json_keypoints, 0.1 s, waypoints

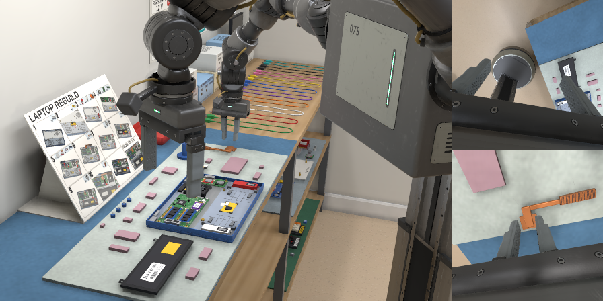R 110 -803 61, 0 0 -100, 83 -56 0, 25. L 530 123 370, 0 0 -100, 34 -94 0, 110. Base. Camera 742 982 766, -31 -88 -37, -95 31 4
{"right": {"points": [110.2, -803.1, 180.9, 91.7, -790.0, 60.9, 129.0, -815.5, 60.9]}, "left": {"points": [530.6, 122.6, 490.3, 552.6, 62.0, 370.0, 508.2, 184.2, 370.6]}, "base": [0.0, 0.0, 0.000]}

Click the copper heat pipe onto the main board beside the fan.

{"right": {"points": [104.2, -812.4, 165.6, 85.8, -799.8, 45.6, 122.9, -825.7, 45.7]}, "left": {"points": [531.1, 123.6, 490.0, 552.4, 62.4, 369.9, 509.4, 185.1, 370.2]}, "base": [0.0, -0.1, 0.000]}
